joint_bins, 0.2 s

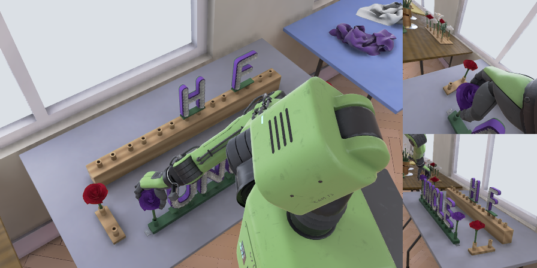R joints -41 48 111 -37 80, 306 -384 958, 13 15 -98, 83 -55 2, 53, tips 15 13 124, 21 82 125, 4 79 125, -13 76 121. Torso joints 934. Base. Camera 241 220 2055, -9 -61 -79, -99 14 1

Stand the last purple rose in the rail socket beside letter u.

129 126 124 132 127 132 128 128 128 128 128 128 128 128 128 128 128 128 128 128 128 128
